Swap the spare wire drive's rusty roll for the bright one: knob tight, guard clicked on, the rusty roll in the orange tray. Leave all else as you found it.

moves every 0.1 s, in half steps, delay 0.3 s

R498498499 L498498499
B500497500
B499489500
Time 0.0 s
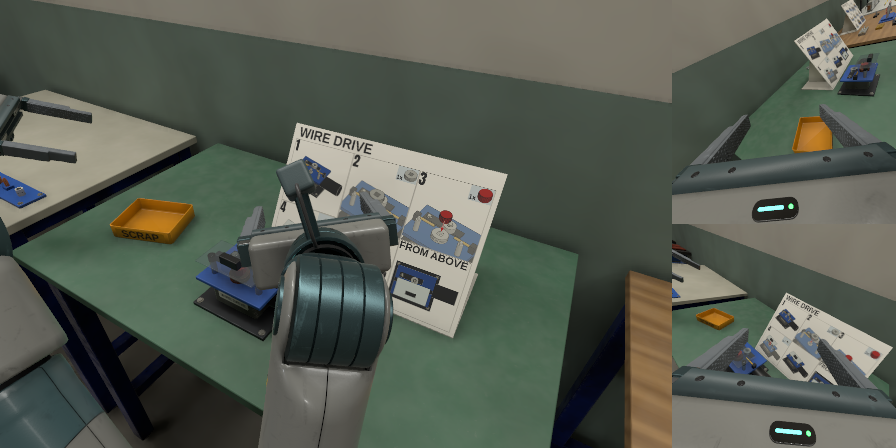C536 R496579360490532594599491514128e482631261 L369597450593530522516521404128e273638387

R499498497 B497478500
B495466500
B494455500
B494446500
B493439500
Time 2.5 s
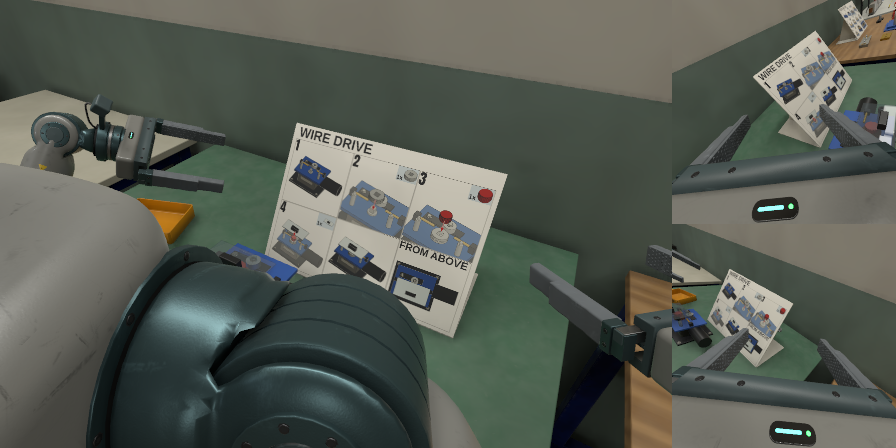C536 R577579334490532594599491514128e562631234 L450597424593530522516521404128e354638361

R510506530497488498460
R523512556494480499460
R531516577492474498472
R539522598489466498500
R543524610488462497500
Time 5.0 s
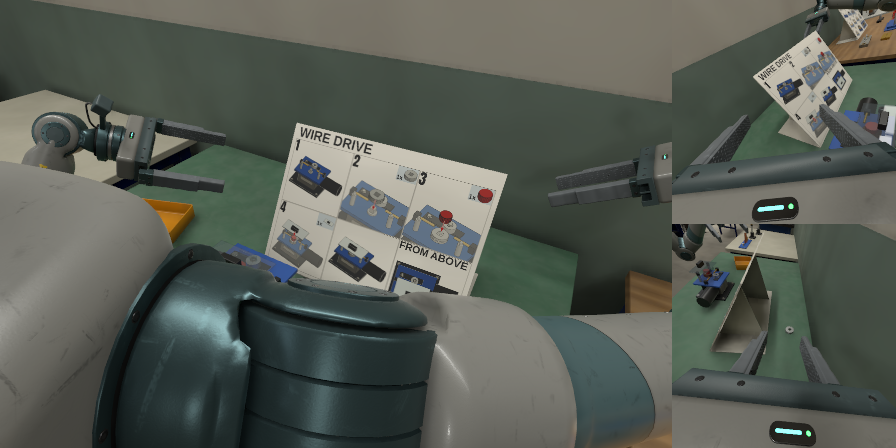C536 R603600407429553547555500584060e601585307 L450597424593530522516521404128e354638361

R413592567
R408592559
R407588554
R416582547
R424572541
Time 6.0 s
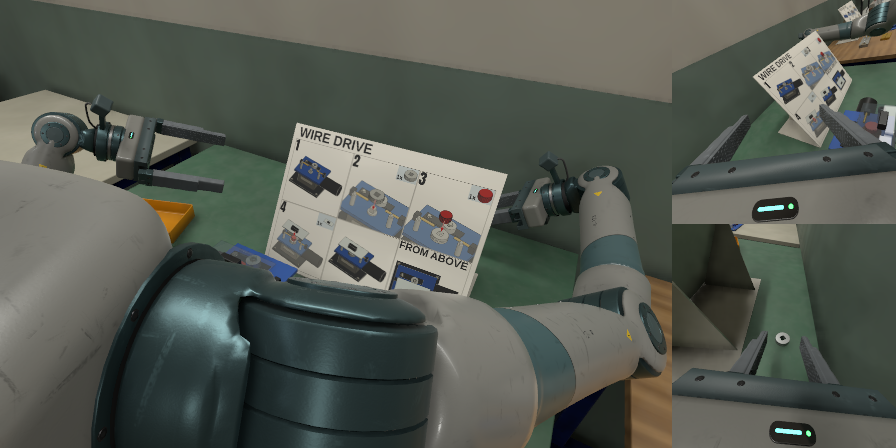C536 R575634434430554546555500584060e586601326 L450597424593530522516521404128e354638361

hold
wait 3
R497494498
hold
hold
R498496496
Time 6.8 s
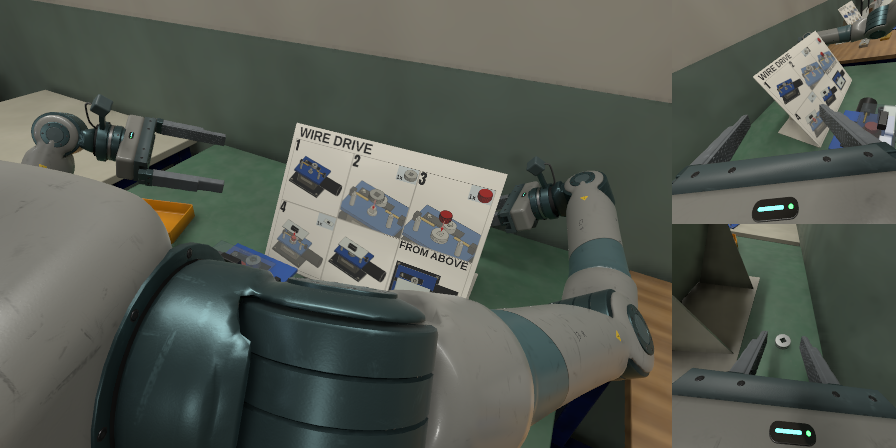C536 R572637436430554546555500584060e584604327 L450597424593530522516521404128e354638361

hold
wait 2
R488506504498500499492
R479516511
R466530522
R460540525
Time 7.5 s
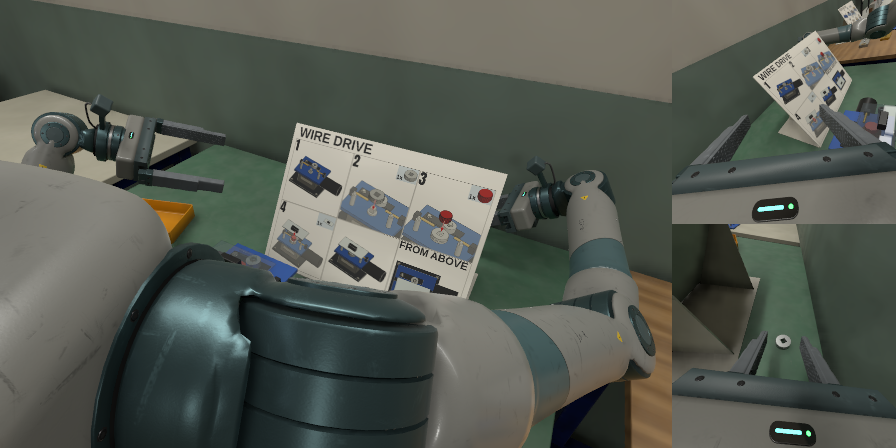C536 R572636436430554546555500584060e584604327 L450597424593530522516521404128e354638361

R460544525
R464544521
R476536513
R484526507
R492514502
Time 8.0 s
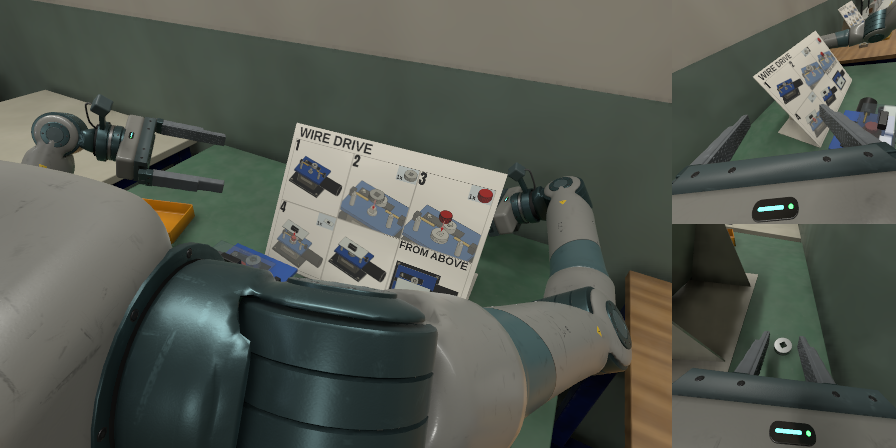C536 R565644440430555546555500584052e580606330 L450597424593530522516521404128e354638361

hold
R498500499
R498498499500500500460
R498498499500500500460
R499496497500500500460
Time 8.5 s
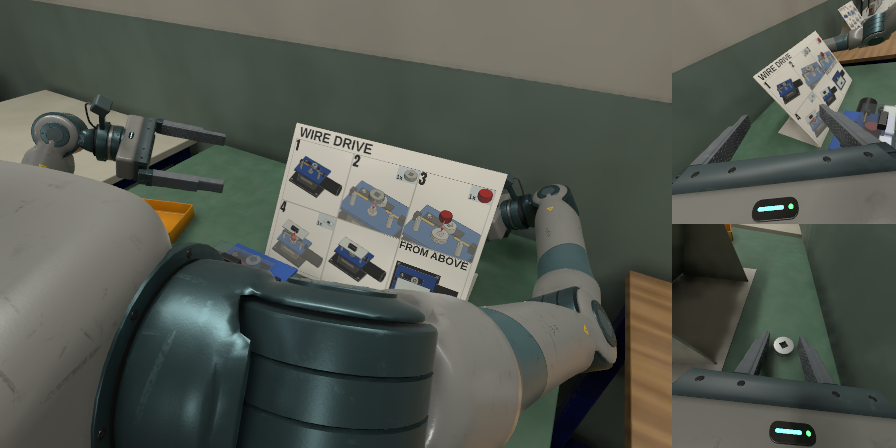C536 R563648442430555546555500584052e578608332 L450597424593530522516521404128e354638361

hold
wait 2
R500482496
R508466491
R526446480e517484491
R546434467e526478483
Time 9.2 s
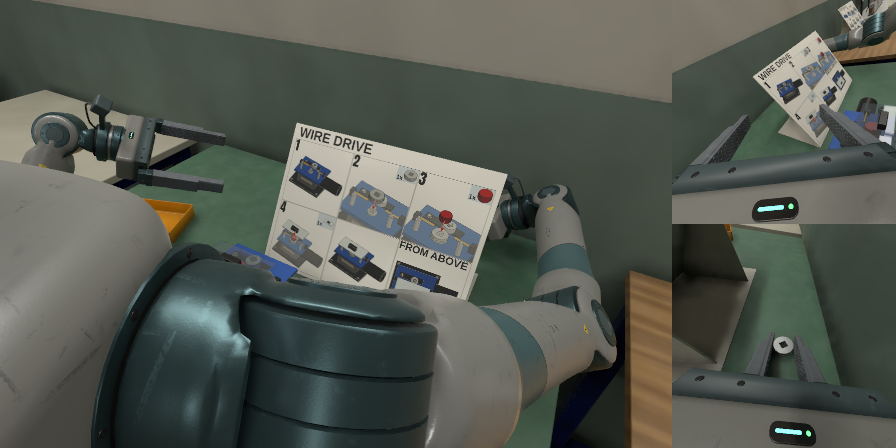C536 R563648442430555546555500584036e577608332 L450597424593530522516521404128e354638361

R567426454
R583426443
R592426436
R596428434
R597430432
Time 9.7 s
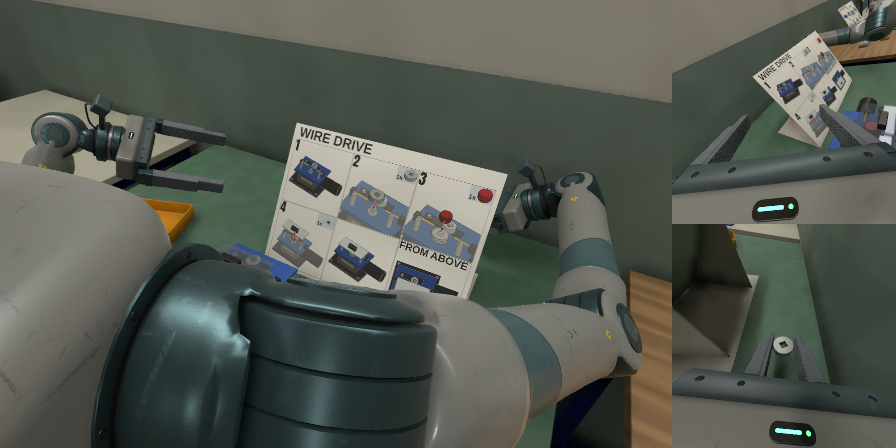C536 R571638437430555546555500584036e582605329 L450597424593530522516521404128e354638361

R596430429
R590434421
R575438410
R548444396
R521456384
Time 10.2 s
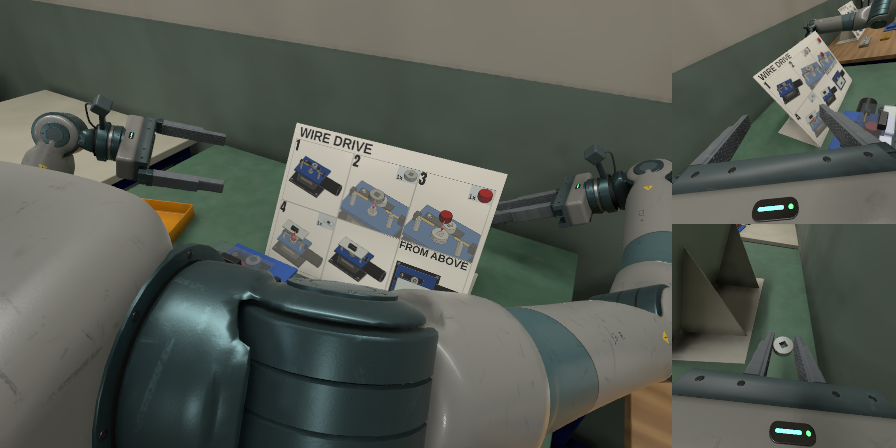C536 R591624423430555546555500584036e591595322 L450597424593530522516521404128e354638361

R494470386e531510379
R474480396
R464488416
R464494436
R474496458
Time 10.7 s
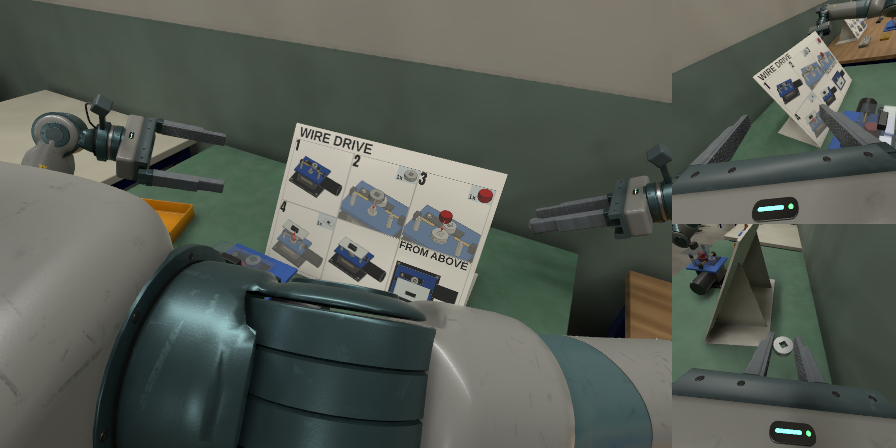C536 R599615402431555546555500583036e600592303 L450597424593530522516521404128e354638361

hold
hold
hold
hold
hold
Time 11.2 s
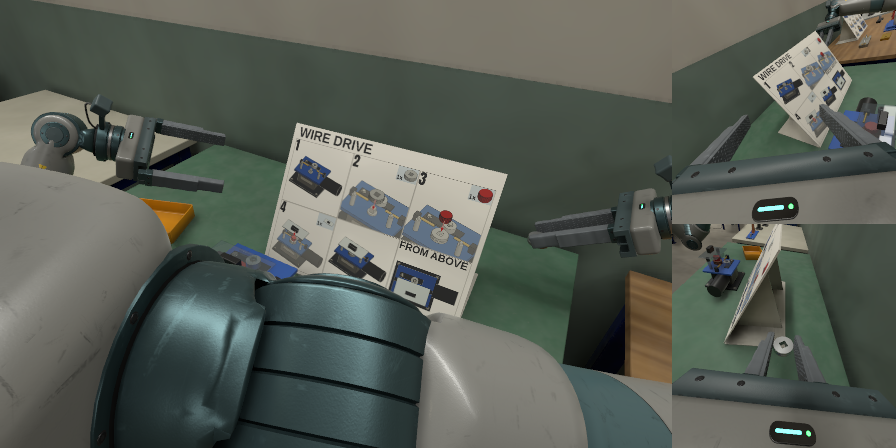C536 R594614392430555546555500584036e602592287 L450597424593530522516521404128e354638361

B497501500
B487505500
B474510500
B460515500
B450519500
B443521500
